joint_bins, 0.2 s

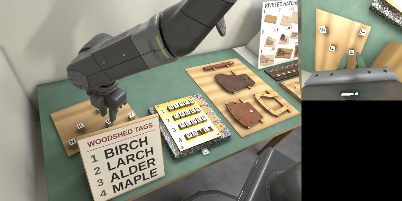R joints -22 52 76 0 53 106, 604 146 62, -1 0 -100, -100 -10 1, 26. Torso joints 481. Base. Camera 300 381 554, 37 -57 -74, -76 -64 10

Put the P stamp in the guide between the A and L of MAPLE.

128 131 127 128 125 128 59 128 128 128 128
